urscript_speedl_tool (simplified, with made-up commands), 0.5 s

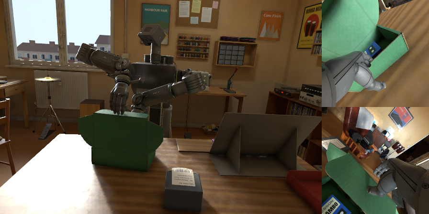R -142 244 848, -2 99 -14, 0 -14 -99, 38, tips 13 16 104, 17 67 105, 3 67 105, -11 67 102, -23 68 92. L -125 436 1016, 0 100 0, 21 0 98, 50, tips 13 -8 104, 18 -70 105, 3 -71 106, -11 -71 102, -23 -73 91. Base. Camera 494, 1 25 97, 100 -6 0

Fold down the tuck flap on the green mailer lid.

right: speedl(in_tool([-0.005, 0.034, -0.075, 0.00, 0.00, 0.00]), a=5)
right: rq_move(83)
right: set_thumb([0.000, -0.001, 0.000])
right: set_index([-0.002, 0.004, 0.000])
right: set_middle([0.000, 0.005, -0.001])
right: set_ring([0.000, 0.007, 0.000])
right: set_little([0.000, 0.008, 0.000])
left: speedl(in_tool([0.000, 0.000, 0.000, 0.00, 0.00, 0.00]), a=5)
left: rq_move(98)
left: set_thumb([0.000, 0.000, 0.000])
left: set_index([-0.002, -0.001, 0.000])
left: set_middle([0.000, 0.000, 0.000])
left: set_ring([0.000, 0.000, 0.000])
left: set_little([0.000, 0.000, 0.000])
set_base([0.000, 0.000, 0.000])
